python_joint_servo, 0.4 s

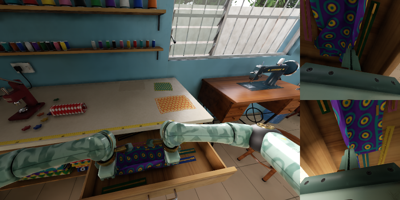R joints 77 39 -84 118 100 -109 24, 433 -138 74, 1 0 -100, 100 0 1, 2. L joints 81 34 -89 117 100 -106 27, 429 111 73, 0 0 -100, -100 -1 0, 2. Torso joints 197. Base. Head -10 35. Camera 218 -15 587, 81 -14 -57, -17 -98 0
right.servo_j([1.353, 0.673, -1.471, 2.057, 1.748, -1.904, 0.410])
right.gripper.move(0.002)
left.servo_j([1.415, 0.596, -1.552, 2.035, 1.746, -1.852, 0.465])
left.gripper.move(0.002)
torso.move(0.197)
base.move(0.000, 0.000, 0.000)
head.move(-0.174, 0.612)

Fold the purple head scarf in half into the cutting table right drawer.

right.servo_j([1.333, 0.678, -1.481, 2.075, 1.721, -1.896, 0.421])
right.gripper.move(0.000)
left.servo_j([1.399, 0.599, -1.562, 2.053, 1.722, -1.846, 0.481])
left.gripper.move(0.004)
head.move(-0.176, 0.612)
